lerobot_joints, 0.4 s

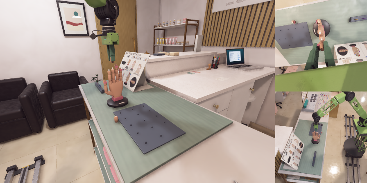R joints -18 37 87 0 55 24, 878 262 266, 0 0 -100, 10 99 0, 17. Torso joints 690. Base. Camera 525 -340 362, 61 70 -37, 74 -67 -3
{"j1.pos": -17.8, "j2.pos": 37.3, "j3.pos": 87.5, "j4.pos": 0.1, "j5.pos": 55.2, "j6.pos": 23.7, "grip.pos": 16, "t1.pos": 690.2, "forward.pos": 0.0, "left.pos": 0.0, "turn_left.pos": 0.0}

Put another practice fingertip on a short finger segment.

{"j1.pos": -17.8, "j2.pos": 37.4, "j3.pos": 87.7, "j4.pos": 0.2, "j5.pos": 54.8, "j6.pos": 23.6, "grip.pos": 0, "t1.pos": 690.2, "forward.pos": 0.0, "left.pos": 0.0, "turn_left.pos": 0.0}
